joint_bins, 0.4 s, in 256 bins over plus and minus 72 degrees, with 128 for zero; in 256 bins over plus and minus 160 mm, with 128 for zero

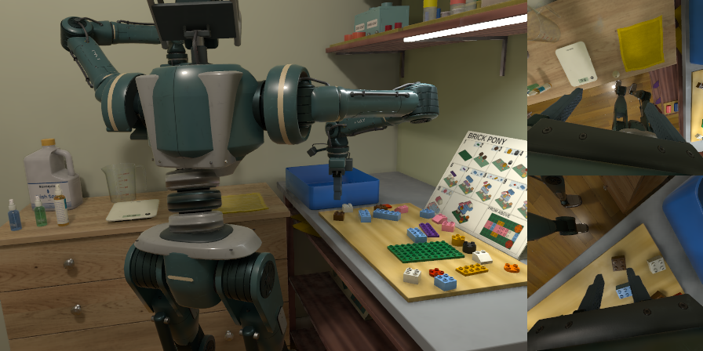R joints 87 62 -105 116 -99 75 -40, 390 -266 99, -1 0 -100, 100 9 -1, 40. L joints -20 134 40 108 132 -88 41, 380 260 402, 0 0 -100, 0 -100 0, 110. Torso joints 447. Base. Camera -897 -471 465, 92 32 -23, 32 -95 -4

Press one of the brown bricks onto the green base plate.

123 127 127 124 125 123 134 94 128 128 128 128 128 128 128 255 128 128 128 128
